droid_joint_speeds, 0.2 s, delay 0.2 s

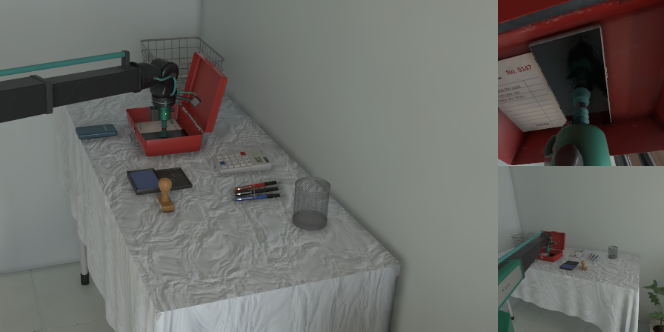R joints -69 87 254 251 0 -87 25, 405 918 12, 0 0 -100, 70 -72 0, 40. Torso joints 524. Camera 1355 -732 815, -35 84 -43, 92 40 4

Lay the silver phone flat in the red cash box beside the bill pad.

[0.00, 0.08, -0.003, -0.003, 0.00, -0.08, 0.00, 0.00, 0.000]
